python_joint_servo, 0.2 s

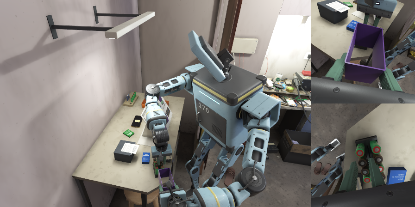R joints 103 5 -108 82 92 -71 6, 457 28 84, -1 2 -100, 94 -33 -1, 24. L joints 80 38 -71 56 -48 88 -99, 530 207 143, -27 -82 -50, -95 32 -1, 59. Torso joints 487. Base. Camera 833 641 973, -40 -73 -55, -87 49 -1
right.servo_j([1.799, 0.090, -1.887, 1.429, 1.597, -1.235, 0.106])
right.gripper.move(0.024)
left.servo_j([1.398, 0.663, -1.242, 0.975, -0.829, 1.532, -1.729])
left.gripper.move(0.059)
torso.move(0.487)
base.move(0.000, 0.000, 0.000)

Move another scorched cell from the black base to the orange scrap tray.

right.servo_j([1.772, 0.082, -1.898, 1.408, 1.577, -1.218, 0.102])
left.servo_j([1.397, 0.663, -1.242, 0.974, -0.828, 1.533, -1.729])
left.gripper.move(0.050)
